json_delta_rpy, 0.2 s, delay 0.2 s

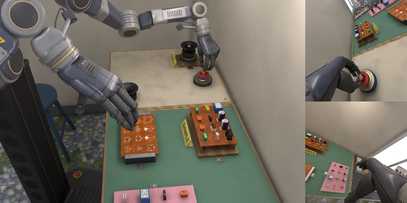R 357 -261 377, 0 0 -100, 100 0 0, 96, tips 15 -12 123, 21 106 124, 4 106 125, -13 107 122, -28 104 102. L 533 428 83, -1 0 -100, -60 80 0, 15, tips 15 -31 124, 24 -61 126, 5 -61 125, -10 -43 56, -22 -42 51. Base. Camera 555 -681 777, -18 75 -63, 98 21 -2

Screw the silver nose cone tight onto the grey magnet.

{"left": {"position": {"x": -0.5, "y": 0.4, "z": 0.2}, "rotation": {"roll": 0.1, "pitch": 0.1, "yaw": 21.1}, "grip": 0.20, "index": {"index_x": 0.0, "index_y": -1.4, "index_z": 0.0}, "middle": {"middle_x": 1.0, "middle_y": -1.8, "middle_z": 0.0}, "ring": {"ring_x": 0.2, "ring_y": 1.8, "ring_z": 6.0}, "little": {"little_x": 0.5, "little_y": 1.6, "little_z": 4.7}}}
